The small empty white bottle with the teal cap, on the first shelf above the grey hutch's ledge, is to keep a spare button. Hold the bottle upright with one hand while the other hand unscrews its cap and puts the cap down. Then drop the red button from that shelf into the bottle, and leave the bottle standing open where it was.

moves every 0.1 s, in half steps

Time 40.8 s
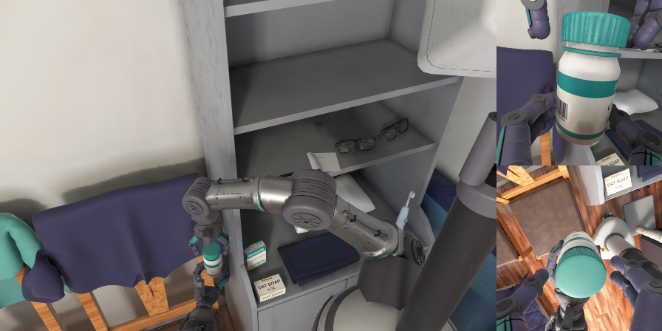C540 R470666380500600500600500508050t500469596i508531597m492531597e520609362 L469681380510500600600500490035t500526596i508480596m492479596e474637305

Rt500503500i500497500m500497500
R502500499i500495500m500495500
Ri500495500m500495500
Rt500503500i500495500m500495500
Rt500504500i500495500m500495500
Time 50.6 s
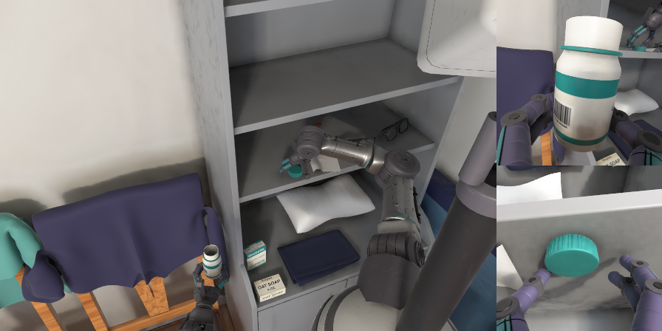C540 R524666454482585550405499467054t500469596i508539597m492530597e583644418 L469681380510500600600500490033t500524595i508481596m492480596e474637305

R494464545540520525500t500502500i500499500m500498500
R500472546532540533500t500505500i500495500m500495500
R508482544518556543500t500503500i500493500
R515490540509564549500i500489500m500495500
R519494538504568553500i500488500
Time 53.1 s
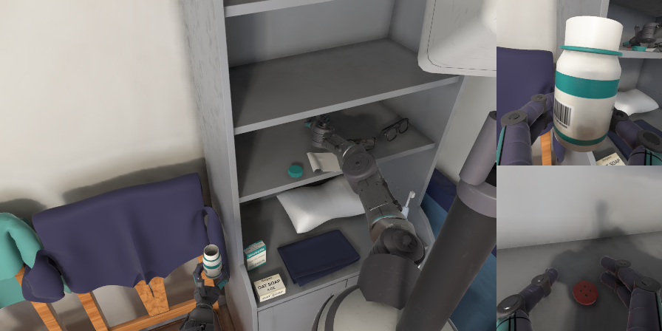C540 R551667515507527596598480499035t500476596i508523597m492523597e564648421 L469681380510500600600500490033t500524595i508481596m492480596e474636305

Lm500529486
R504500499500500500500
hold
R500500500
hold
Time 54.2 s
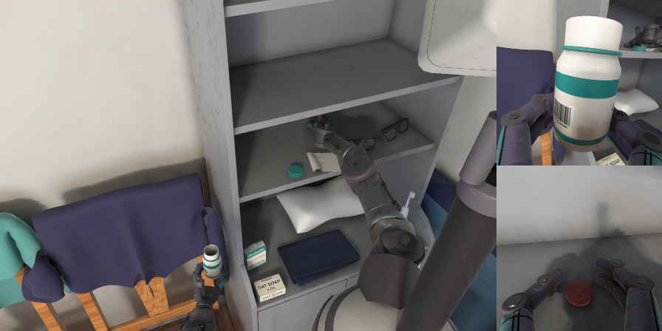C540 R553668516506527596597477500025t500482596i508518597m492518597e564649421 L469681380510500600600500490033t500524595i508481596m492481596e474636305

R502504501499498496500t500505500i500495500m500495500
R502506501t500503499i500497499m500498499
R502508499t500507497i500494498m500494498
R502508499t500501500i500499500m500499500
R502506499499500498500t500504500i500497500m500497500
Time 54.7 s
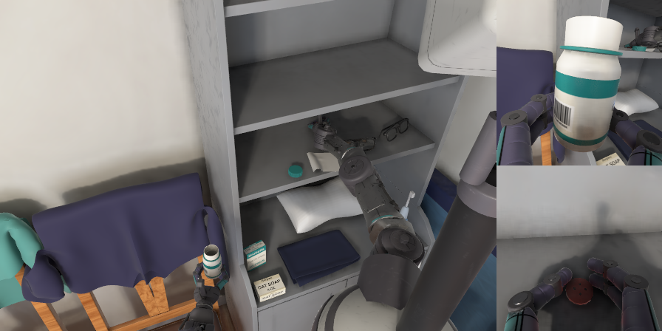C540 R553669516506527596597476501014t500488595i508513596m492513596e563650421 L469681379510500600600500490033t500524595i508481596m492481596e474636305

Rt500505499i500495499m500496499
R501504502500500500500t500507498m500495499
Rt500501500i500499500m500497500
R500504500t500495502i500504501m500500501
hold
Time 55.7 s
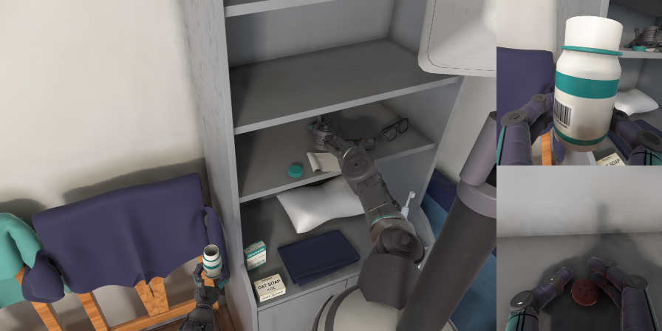C540 R552669515506527596597475501014t500489595i508513596m492515598e564649421 L469681379510500600600500490033t500524595i508481596m492481596e474636305

R482502480494498500500t500496501
R476502473491498498500t500495501m500497499
R471502468490498501500t500494501
R467502461488500501500m500496499
R464502458488500501500t500493502
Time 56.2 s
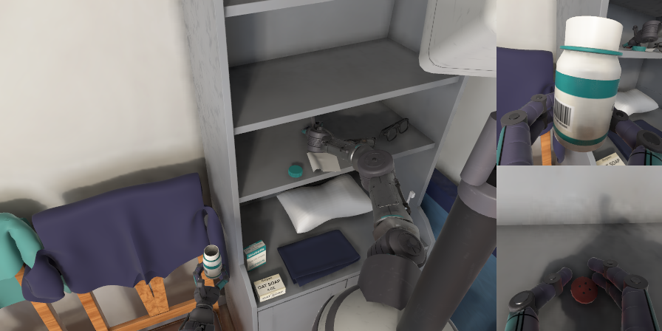C540 R545669507505535593597475504015t500488595i508513596m492516597e572645420 L469681379510500600600500490033t500524595i508481596m492481596e474636305

R461502457487498499500t500493502m500495499
R461502455485498500500
R459502455485498500500t500493502m500495498
R461502455485498500500t500493502
R461504455487498499500
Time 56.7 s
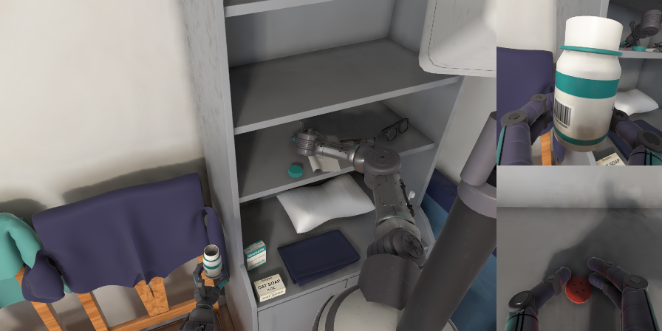C540 R535669495504546589597476508014t500487596i508513596m492512596e575644420 L469681379510500600600500490033t500524595i508481596m492481596e474636305

R461504457488498501500t500492502m500497499
R461504457486500502500
R461504457485500500500
R464504460487498499500m500498500
R468504465487498499500
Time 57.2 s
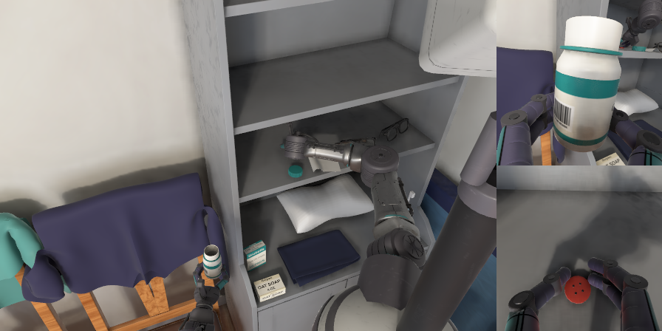C540 R526669484502555584597478512014t500487596i508513596m492512596e573642420 L469681379510500600600500490033t500524595i508481596m492481596e474636305

R473504470t500491502
R479504477492500500500t500489502i500502501m500499500
R486502487492500500500t500485501i500506500m500504500
R492500494492498500500t500481500i500509500m500509500
R496494499490494501500t500480500m500509500
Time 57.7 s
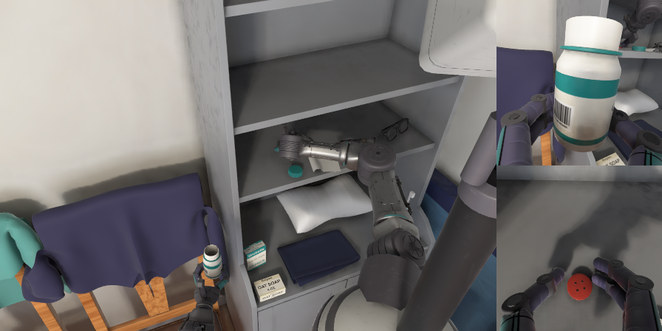C540 R522668480501560580597479514028t500479596i508519597m492517597e571640420 L469681379510500600600500490033t500524595i508481596m492481596e474636305

R498488501486488502500t500483499
R500484500488480503500i500502500
R501482496491472505500t500503500
R502484493491470506500t500510501
R502488493491470506500t500511501
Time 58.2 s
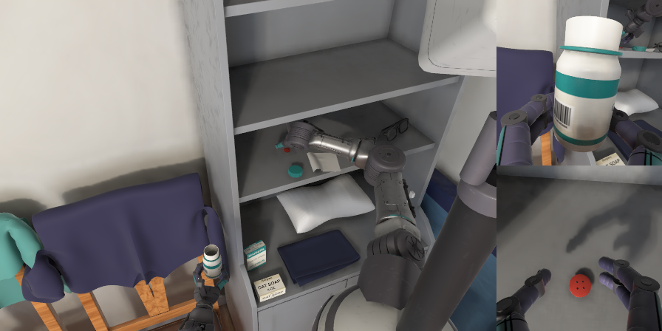C540 R522665479483568571592485536038t500472596i508522597m492522597e575641419 L469681380510500600600500490033t500524595i508481596m492481596e474636305

R500492494493476504500
R501492496496486501500
R499496498498494501500
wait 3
Rt500499500i500501500m500501500
Rt500492502i500508502m500508502
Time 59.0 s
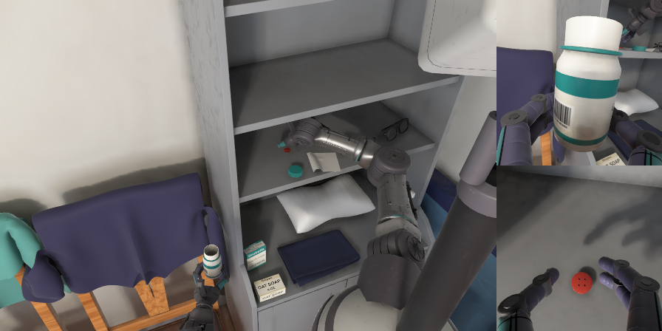C540 R521664478475569567588488545034t500477596i508522597m492522597e578642419 L469681380510500600600500490033t500524595i508481596m492481596e474636305

Rt500482502i500518502m500518502
Rt500477500i500524500m500524500
Rt500481498i500520498m500520498
hold
hold
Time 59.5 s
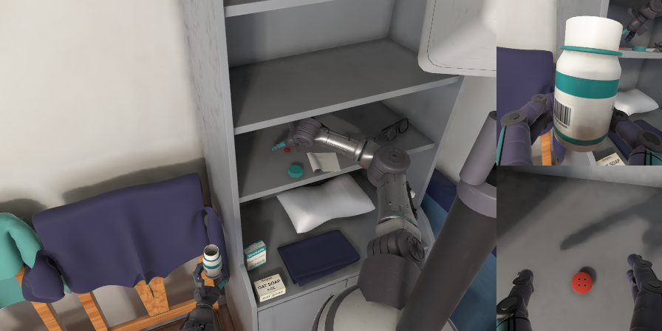C540 R521664478475569567588488545083t500452597i508547597m492547597e578642419 L469681380510500600600500490033t500524595i508481596m492481596e474636305

Rt500498499
hold
Rt500503500i500496500m500497500
R502500499t500506500i500493500m500493500
R502502499498500499500t500509497i500490497m500490497
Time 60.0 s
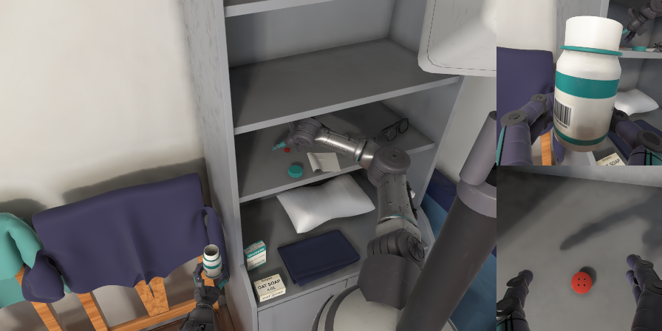C540 R522664478475570567588488545077t500455596i508543597m492544597e578642419 L469681380510500600600500490033t500524595i508481596m492481596e474636305

R500502500493500498500t500511493i500490493m500489493
R501504502493500498500t500510492i500489491m500489491
R502504501493500498500t500508491i500490490m500490490
R502504501493500498500t500508493i500490493m500490493
R501504502493500498500t500509495i500491496m500491496
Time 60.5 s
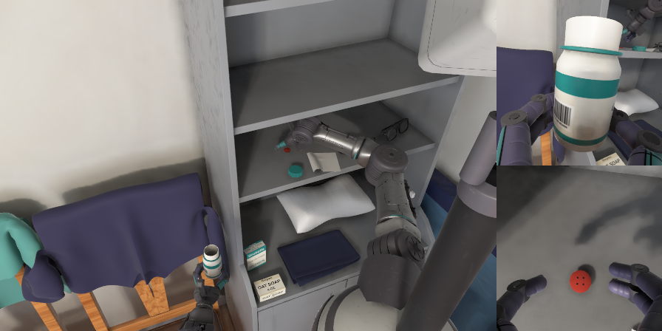C540 R522665479477574563588489546045t500470585i508526585m492526585e577641419 L469681380510500600600500490033t500524595i508481596m492481596e474636305

R500504500493500498500t500509498i500497499m500497499
R502504499493500498500i500497500m500497500 Lt500467485i500528488m500529485
R502506501493500498500t500506499m500499499
R501506502493500498500t500499500m500499500
R500504500493500498500t500498500m500499500
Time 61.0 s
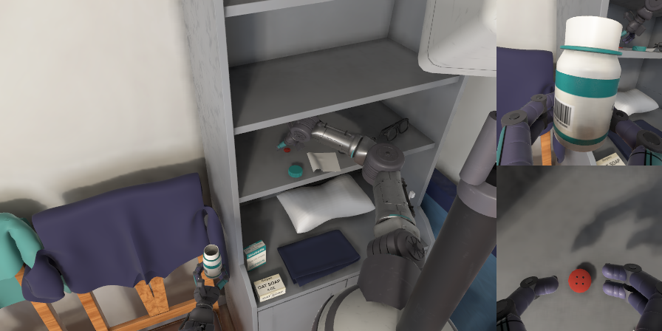C540 R522667479478579558588490547033t500478584i508522585m492523585e574640419 L469681380510500600600500490033t500524595i508481596m492481596e474636305

R500502500493502498500t500501499i500496498m500496499
R502504501495502497500t500499500i500499500m500499500
R502504501495500497500t500501500
R501504502493500498500t500500501
R501504502493500498500i500501500
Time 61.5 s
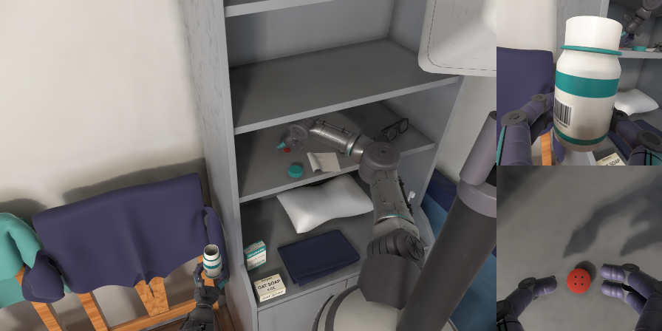C540 R522668479481582553588490547032t500478584i508521585m492521585e572639420 L469681380510500600600500490033t500524595i508481596m492481596e474636305

R502504501496500499500
R502502499496500499500
hold
hold
R500502500498500499500
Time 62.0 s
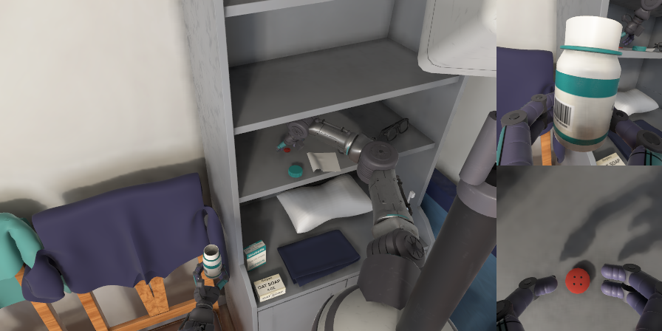C540 R522668480481584551588491547033t500478584i508522585m492521585e571639420 L469681380510500600600500490033t500524595i508481596m492481596e474636305

R500502500493500498500
R500504500486500495500
R500508500484500494500
R500510500482500494500
R500510500482500494500
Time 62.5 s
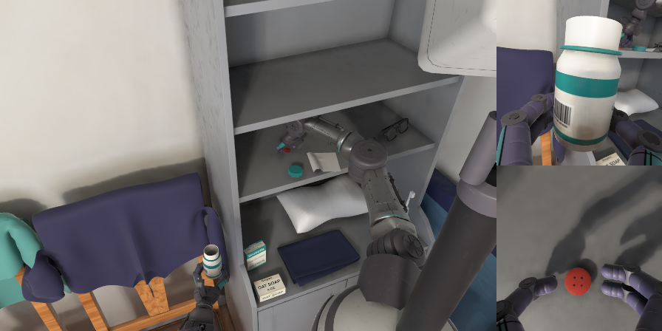C540 R522671480485591539587493548033t500478584i508522585m492521585e565637420 L469681380510500600600500490033t500524595i508481596m492481596e474636305

R500510500484500494500
R500508500486500495500
R501508498491500496500
R502508499495500497500
hold
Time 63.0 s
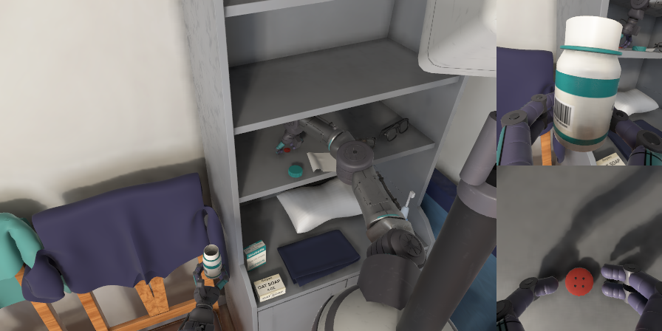C540 R522672479488594531587495549032t500478583i508522585m492522583e557637419 L469681379510500600600500490033t500524595i508481596m492481596e474636305

Rt500499501m500500502
Rt500498501
hold
Rt500501501i500498500m500499502
Rt500504501i500495500m500496502
hold
Rt500504501i500495500
Ri500495500m500496501
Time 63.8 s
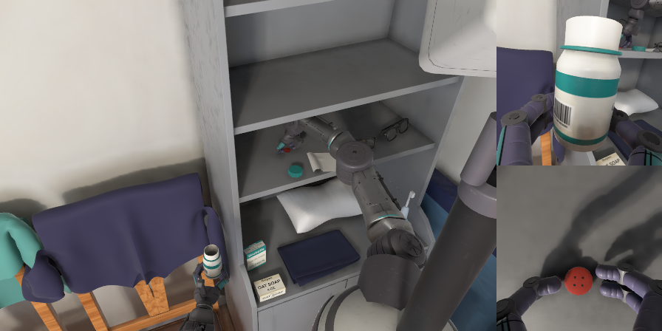C540 R523672479489594531587495549026t500481583i508517585m492520584e556637419 L469681379510500600600500490033t500524595i508481596m492481596e474636305

Ri500495500m500496501
Rt500502500i500495500m500496501
Rt500503500i500495500m500496501
Ri500495500m500496501
Rt500503501i500495500
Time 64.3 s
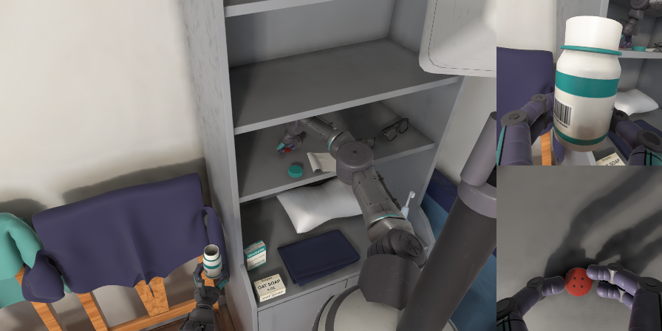C540 R523672479489594531587495549019t500484583i508511585m492517583e556637419 L469681379510500600600500490033t500524595i508481596m492481596e474636305

Rt500498501i500500499m500496502
Ri500502500
Rm500496502
hold
Rm500496502
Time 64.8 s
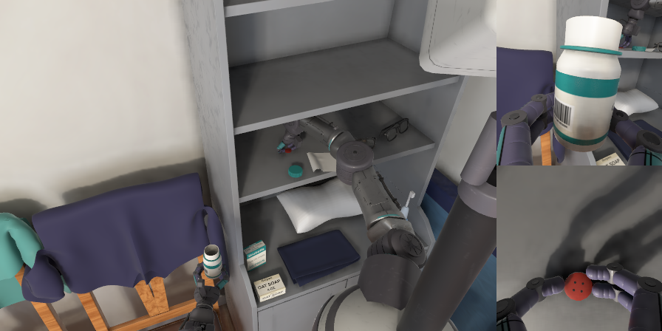C540 R523672479489594531587495549018t500483583i508511585m492514583e556637419 L469681379510500600600500490033t500524595i508481596m492481596e474636305

hold
Rm500498502
Rt500504500i500498499m500500501
Rt500505499i500496498m500499500
R498504501
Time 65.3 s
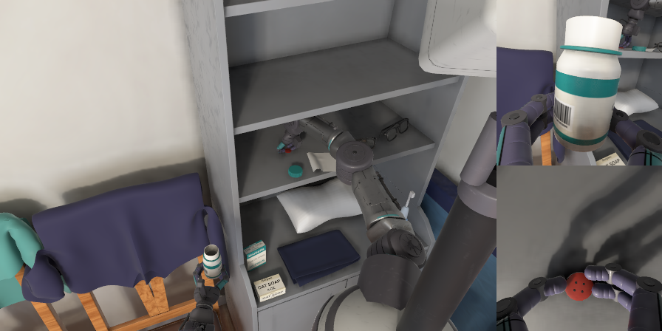C540 R523672479489594531587495549015t500485583i508509584m492514583e556637419 L469681379510500600600500490033t500524595i508481596m492481596e474636305

R500502500502500501500
R501498502507500502500i500499500m500497501
R501492502509500504500
R500488500514500505500i500499500m500495499e534506503
R502486499518500506500t500502500m500496499
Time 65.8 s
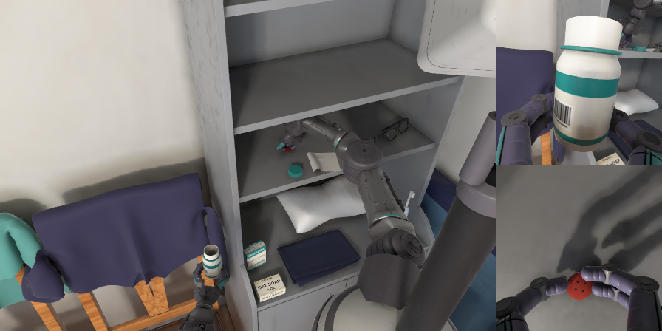C540 R522670479486591538587493549013t500486583i508507583m492514584e562637420 L469681380510500600600500490033t500524595i508481596m492481596e474636305

R502486499520500507500i500500501
R499486498521500509500
R499488498516500506500
R499492498511500503500
hold
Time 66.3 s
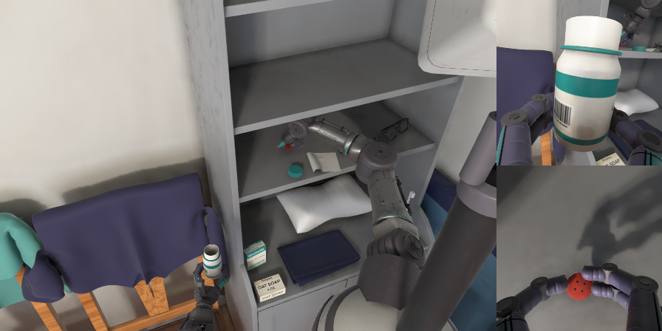C540 R522667479481584551588491547013t500486584i508507584m492514584e570639420 L469681380510500600600500490033t500524595i508481596m492481596e474636305

hold
hold
R501496489507500502500
R500494477514498505500
R499490459521494509500
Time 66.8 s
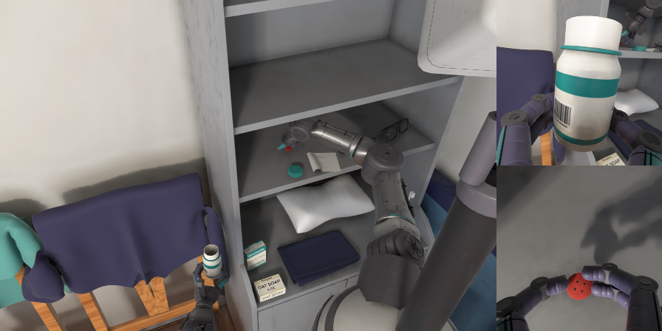C540 R522667476479580556587489548013t500486584i508507584m492514584e574640420 L469681380510500600600500490033t500524595i508481596m492481596e474636305

R495486441526490512500
R487484427523488510500
R478486419516486506500
R473488414507484504500
R467490409500482500500
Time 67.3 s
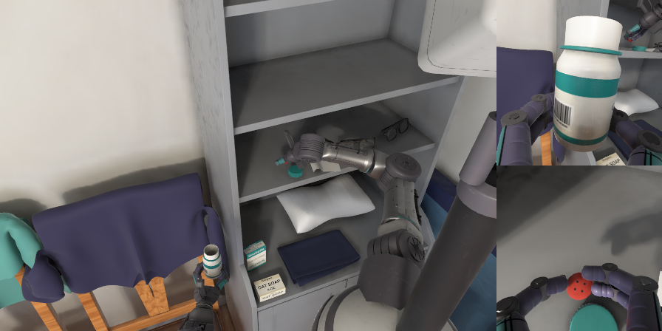C540 R517663456466569564582488556013t500486584i508507584m492514584e585646418 L469681380510500600600500490033t500524595i508481596m492481596e474636305

R465492408495478497500
R465494408492476494500
R465496408489476490500
R462496407487474489500
R461498407484472488500
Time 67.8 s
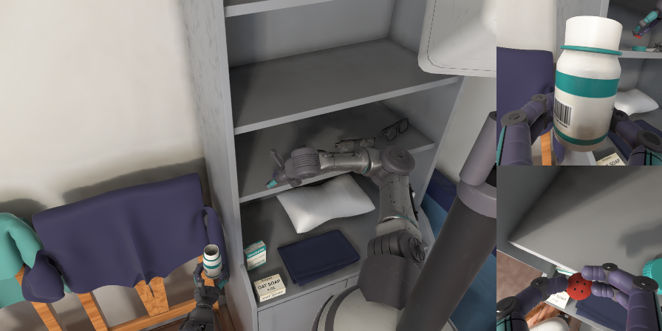C540 R507662431459577549566488574013t500486584i508507584m492514584e580641419 L469681380510500600600500490033t500524595i508481596m492481596e474636305

R457498410484470488500
R452498415488470487500
R447498419490468486500m500495498
R442498424493468488500
R439500427493466488500e427470489
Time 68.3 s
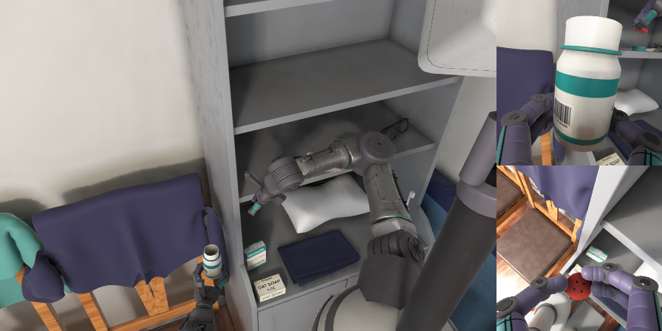C540 R494661409458586529540489591013t500486584i508507584m492513584e565630418 L469681380510500600600500490033t500524595i508481596m492481596e474636305

R437500428493466488500
R435500428492466486500
R435498428494466487500
R437498428494466487500
R440500431494468487500e424494464
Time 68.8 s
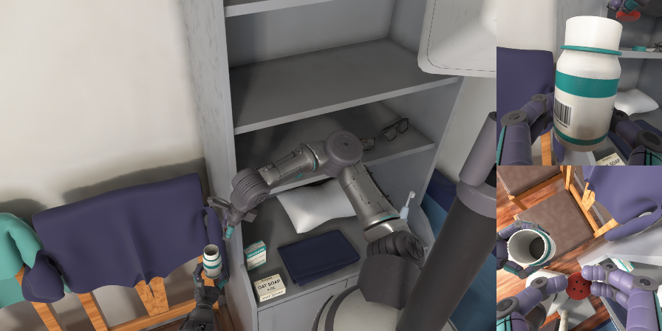C540 R477662389463592511509491599013t500486584i508507584m492513584e544623411 L469681380510500600600500490033t500524595i508481596m492481596e474636305

R444500436493470489500e430502463
R456500452495478491500e446504469
R473498468497486495500
R488498485499492498500
R497500495
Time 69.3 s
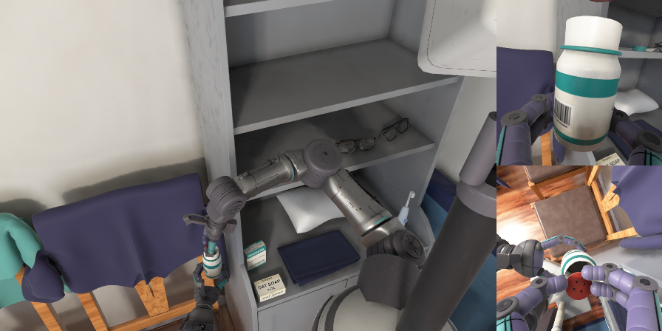C540 R468662379467595503493494600013t500486584i508507584m492513584e532624404 L469681380510500600600500490033t500524595i508481596m492481596e474636305

R500500500500500500500
hold
hold
R502502501
R502506501
R501512502
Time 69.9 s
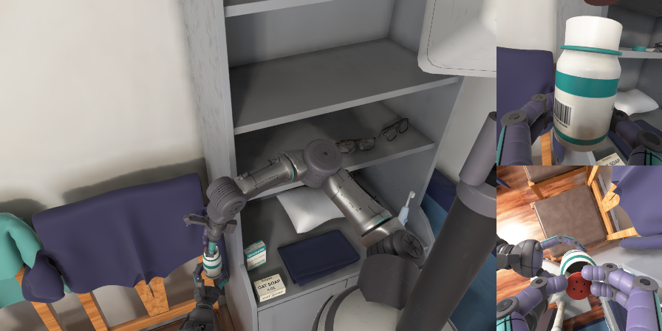C540 R468662380467595503493495600013t500486584i508507584m492513584e532624404 L469681380510500600600500490033t500524595i508481596m492481596e474636305

R499514502
R499512502
R501508502
hold
hold
